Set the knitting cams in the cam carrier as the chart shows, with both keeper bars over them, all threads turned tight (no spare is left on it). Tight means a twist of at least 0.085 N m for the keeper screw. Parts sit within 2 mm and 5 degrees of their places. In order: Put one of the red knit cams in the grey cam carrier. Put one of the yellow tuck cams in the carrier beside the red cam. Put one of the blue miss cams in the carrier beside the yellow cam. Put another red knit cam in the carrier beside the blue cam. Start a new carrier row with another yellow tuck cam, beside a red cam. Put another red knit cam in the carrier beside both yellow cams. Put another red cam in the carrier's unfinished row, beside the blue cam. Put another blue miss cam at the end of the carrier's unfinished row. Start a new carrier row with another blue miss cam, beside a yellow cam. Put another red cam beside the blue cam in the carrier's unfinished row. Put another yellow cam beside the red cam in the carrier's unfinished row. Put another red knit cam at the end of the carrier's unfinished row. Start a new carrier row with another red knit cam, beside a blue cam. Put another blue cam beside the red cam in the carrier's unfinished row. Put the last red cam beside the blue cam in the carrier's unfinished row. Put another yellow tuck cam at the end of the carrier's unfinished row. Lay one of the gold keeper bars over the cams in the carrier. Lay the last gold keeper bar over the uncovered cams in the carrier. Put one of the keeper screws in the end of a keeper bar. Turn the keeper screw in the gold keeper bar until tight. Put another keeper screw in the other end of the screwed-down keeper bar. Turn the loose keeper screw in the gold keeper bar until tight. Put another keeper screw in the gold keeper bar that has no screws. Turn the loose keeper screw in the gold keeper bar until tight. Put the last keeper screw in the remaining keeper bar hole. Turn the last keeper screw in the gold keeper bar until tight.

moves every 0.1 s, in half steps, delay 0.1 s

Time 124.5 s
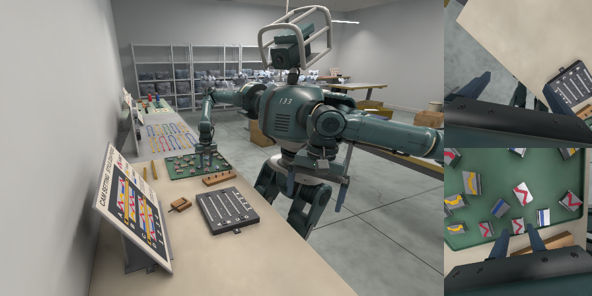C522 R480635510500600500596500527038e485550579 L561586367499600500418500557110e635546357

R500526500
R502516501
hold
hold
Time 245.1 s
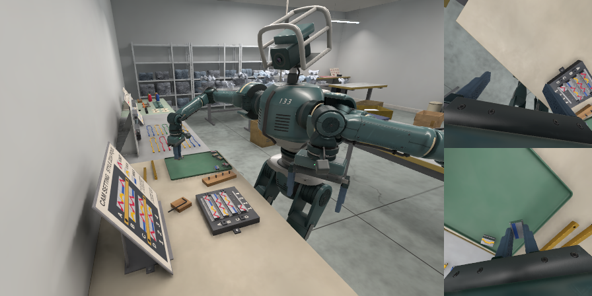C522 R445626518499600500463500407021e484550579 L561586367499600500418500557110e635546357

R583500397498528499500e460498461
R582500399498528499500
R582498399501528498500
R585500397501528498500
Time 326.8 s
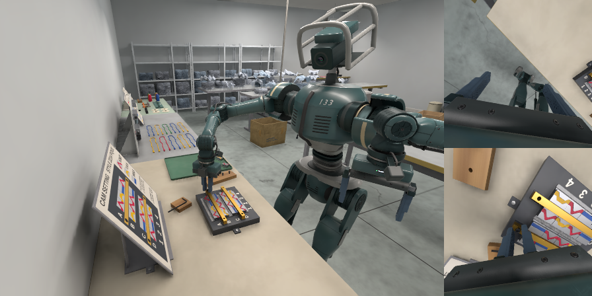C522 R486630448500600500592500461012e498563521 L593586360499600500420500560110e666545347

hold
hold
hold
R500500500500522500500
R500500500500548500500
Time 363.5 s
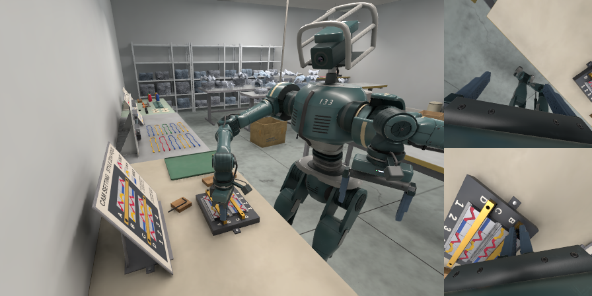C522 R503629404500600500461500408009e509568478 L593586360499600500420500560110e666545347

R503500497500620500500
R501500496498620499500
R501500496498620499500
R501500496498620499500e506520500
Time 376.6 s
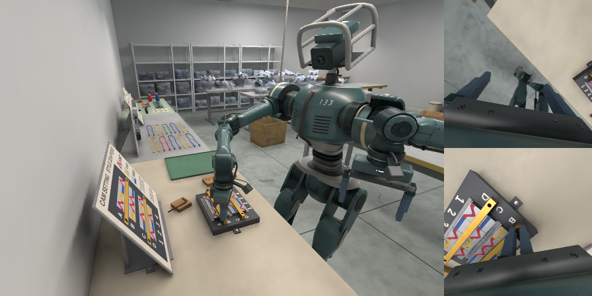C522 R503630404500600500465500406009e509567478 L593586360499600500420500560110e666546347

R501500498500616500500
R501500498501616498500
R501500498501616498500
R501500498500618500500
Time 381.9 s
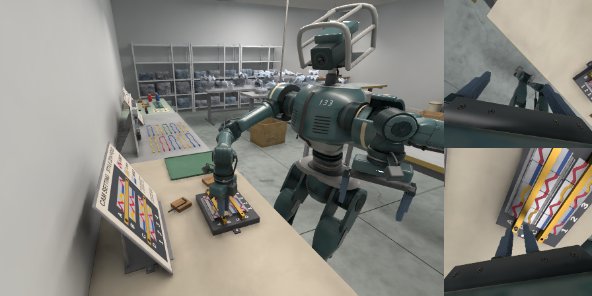C522 R503624407500600501547500588022e510574480 L593586360499600500420500560110e666546347

R500500570500420500500
R499500573500414500500
R500500576500412500500
R502502577500412500500
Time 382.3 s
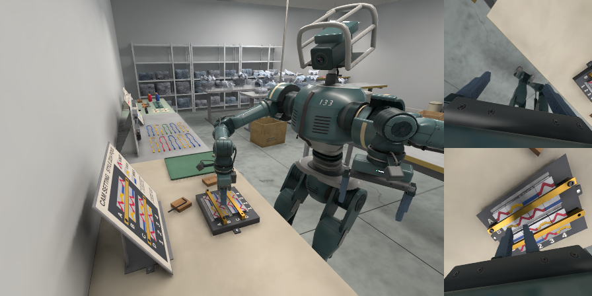C522 R502624422499600500487500599022e504574495 L593586360499600500420499560110e666546347

R500502576500412500500
R500500576500412500500
R500500576500412500500
R501500574500410500500
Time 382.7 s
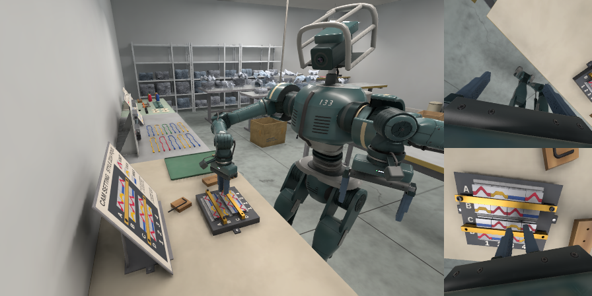C522 R503624439499600500429500570022e501572512 L593586360499600500420499560110e666546347

R501500574500410500500
R500500576500412500500
R500500576500412500500
R500500576500412500500
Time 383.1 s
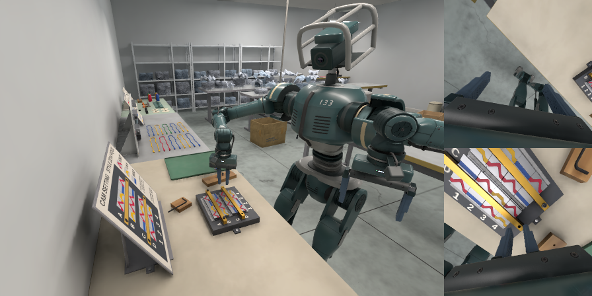C522 R503624455500600499401500510022e501568529 L593586360499600500420499560110e666546347

R498500575502412501500
R498500575502410501500
R501500574502410501500
R500500576502412501500
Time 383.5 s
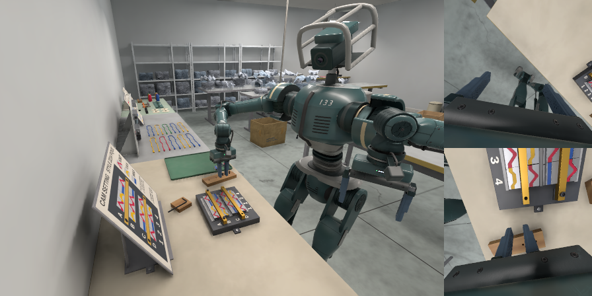C522 R502624472500600500416500446022e504564545 L593586360499600500420499560110e666546347

R500500576500412500500
R501502574501414498500
R501512561502428501500
R500520544502446501500
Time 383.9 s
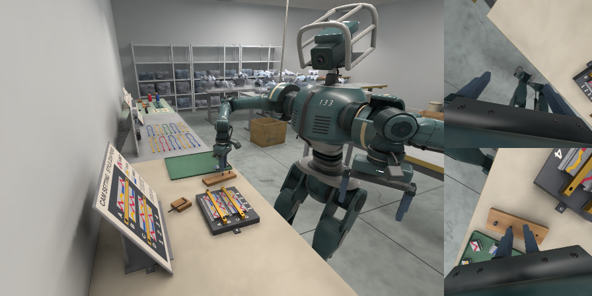C522 R502625488500600500464501407022e512559560 L593586360499600500420499560110e666546347

R500524525500468500500
R499522510500488500500
R499514502
hold
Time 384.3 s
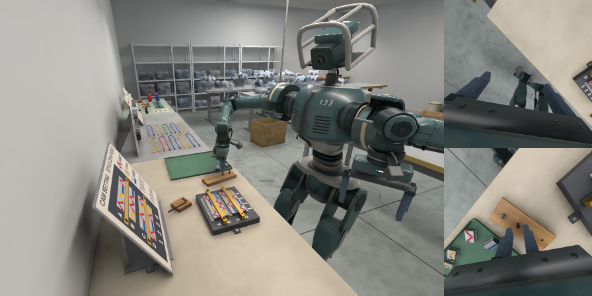C522 R502630493500600501484501401022e515559565 L593586360499600500420500560110e666546347

R500500500
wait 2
R498510499
R498520499502500501500
R500526500
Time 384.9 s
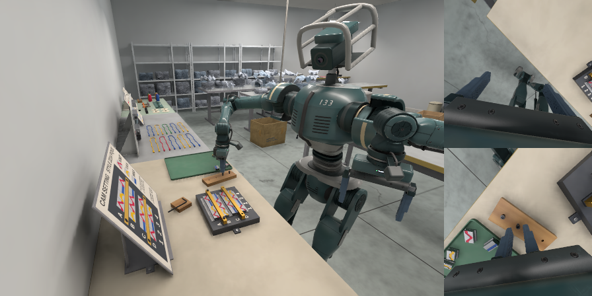C522 R502630493500600501484501401022e515559564 L593586360499600500420500560110e666546347

R500524500
R500514500
hold
hold
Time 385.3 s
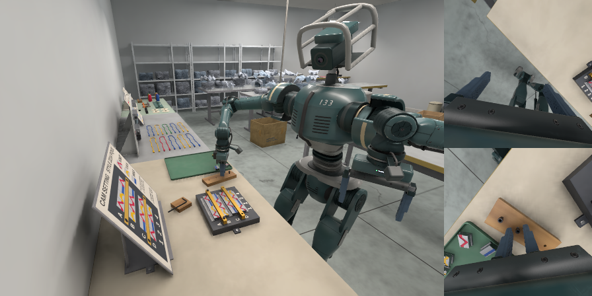C522 R502635493500600502484502401022e514561563 L593586360499600500420500560110e666546347

R500500500500500500478
hold
hold
hold
hold
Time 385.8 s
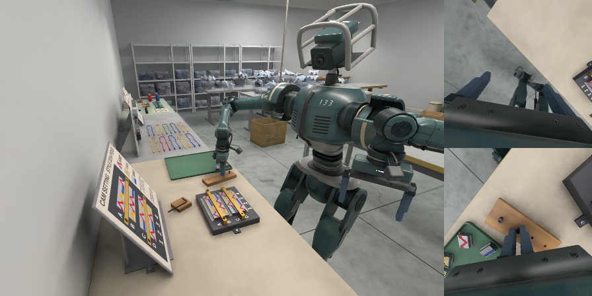C522 R502635493500600502484502401009e514561563 L593586360499600500420500560110e666546347

hold
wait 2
R500488500
R500472500500498500500
R499448496500494500500
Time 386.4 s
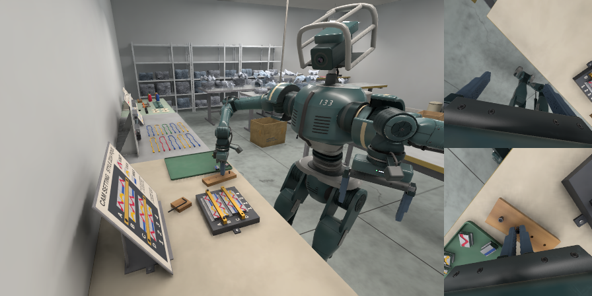C522 R502633493500600502484502401009e514560563 L593586360499600500420500560110e666546347

R499434485500484500500
R499444464500460500500e478488476
R501466441500436500500e463496452
R499486426500418500500
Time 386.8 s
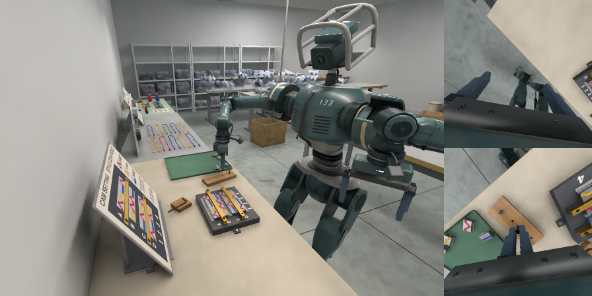C522 R502621487499600501506501400009e513558562 L593586360499600500420500560110e666546347

R501498420500410500500
R500500418498408499500
R499500420500408500500
R501500420500410500500
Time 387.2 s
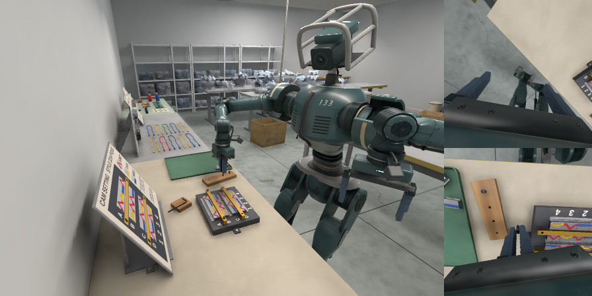C522 R502620470500600501567501426009e504560546 L593586360499600500420500560110e666546347

R502500425498416499500
R500504443498434499500
R500508462499456502500
R500512481499478502500
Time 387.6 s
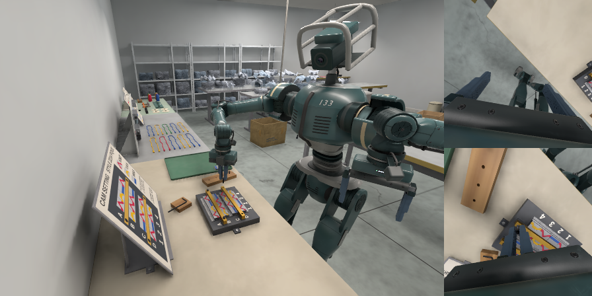C522 R502621456500600501596500472009e499561531 L593586359499600500420500560110e666546347

R500514494
hold
hold
hold
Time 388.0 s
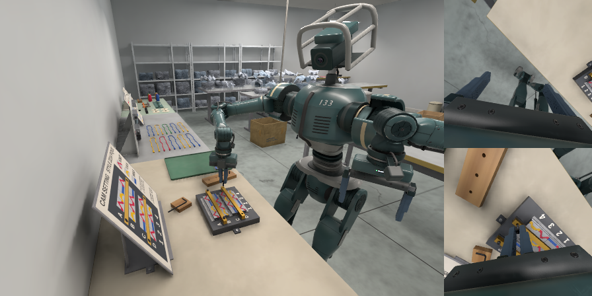C522 R503623454499600501598501478009e499562528 L593586360499600500420500560110e666546347

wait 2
R499502502
R499504502
R499508502
R500510500
R500512500
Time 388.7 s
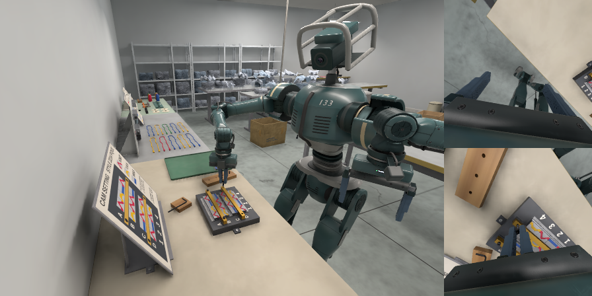C522 R502624454499600501598501478009e499563529 L593586360499600500420500560110e666546347

R500512500
R500510500
R500510500
R500512500
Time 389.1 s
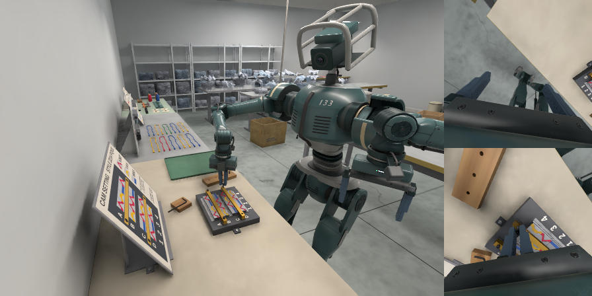C522 R502626454499600501598501478009e499564528 L593586360499600500420500560110e666546347

R500510500
R500508500
R500506500
R500506500
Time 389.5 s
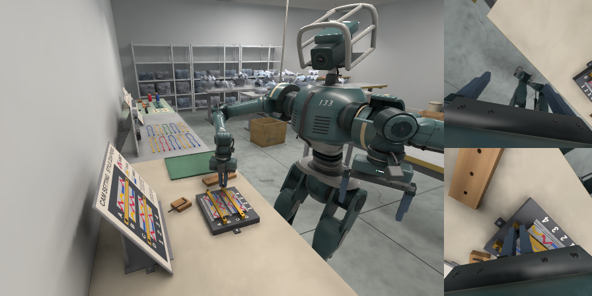C522 R502629454499600501598501478009e499565528 L593586360499600500420500560110e666546347

R500506500
R500506500
R500500500
hold
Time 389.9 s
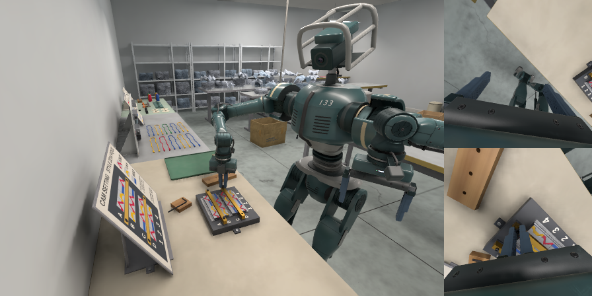C522 R502629454499600501598501478009e500565528 L593586360499600500420499560110e666546347

hold
hold
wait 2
R500500500500522500500
R500500500500548500500
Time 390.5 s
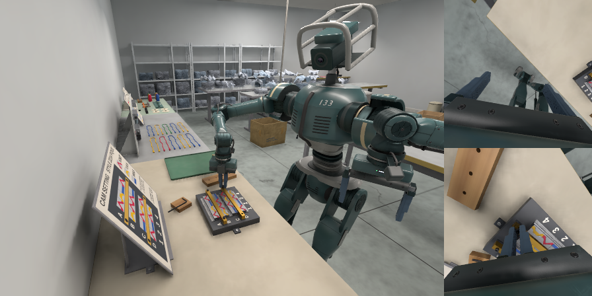C522 R502629454499600501598501478009e500565528 L593586360499600500420500560110e666546347

R500500500501578498500
R500500500501602498500
R500500500500614500500
R499500502498618499500
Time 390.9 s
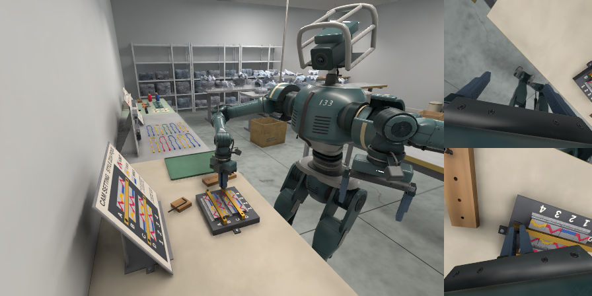C522 R502629454500600501564501423009e500567528 L593586360499600500420500560110e666546347

R499500502498618499500
R499500502500618500500
R499500502500618500500
R499500502500618500500
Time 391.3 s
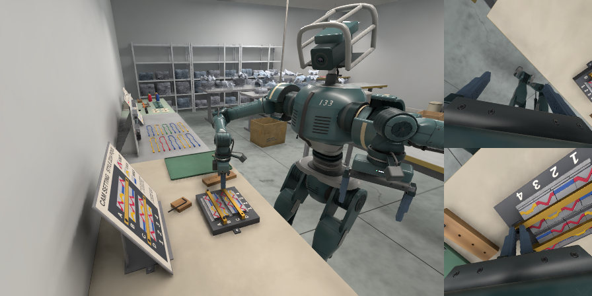C522 R502629454500600500491500400009e501570529 L593586359499600500420499560110e666546347

R499500502501618498500
R499500502501620498500
R499500502500620500500
R497500501500618500500
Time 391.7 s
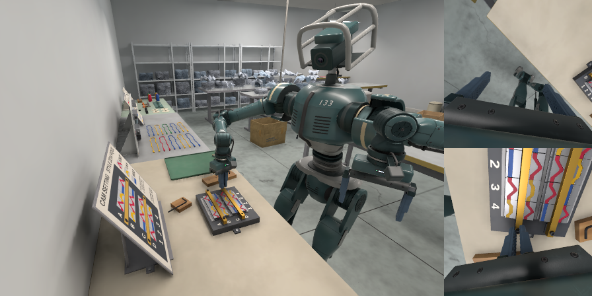C522 R502629454500600500417500444009e502573529 L593586360499600500420500560110e666546347

R497500501500618500500
R497500501500618500500
R497500501500618500500
R497500501500618500500
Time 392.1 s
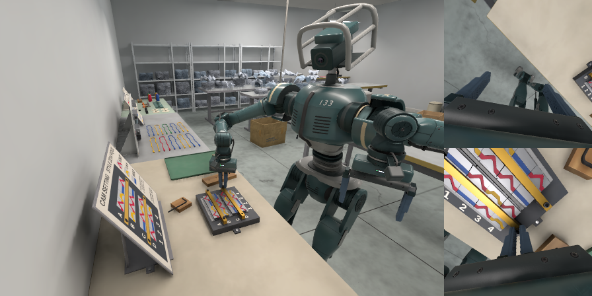C522 R502629454500600500404500529009e504577530 L593586360499600500420499560110e666546347

R497500501501618498500
R497500501501618498500
R497500501502620501500
R497500501502620501500e508516496
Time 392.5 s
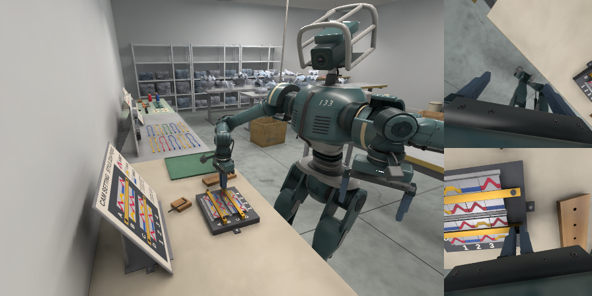C522 R503629454500600500462500593009e506582529 L593586360499600500420499560110e666546347

R497500501500618500500
R497500501500618500500
R497500501500618500500
R497500501500614500500
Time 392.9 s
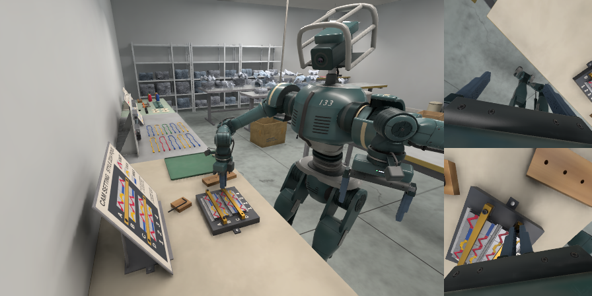C522 R503629454500600500549500587009e508586528 L593586360499600500420499560110e666546347

R497500503500590500500
R497500503500560500510
R497500503502512501508
R497500501502464501500
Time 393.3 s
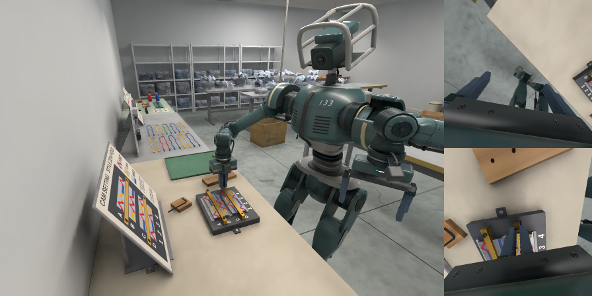C522 R502629454500600500593500537015e511590527 L593586359499600500420499560110e666546347

R501500498500422500500
R501500498500394500500
R500500500500382500500
R500500500500380500500
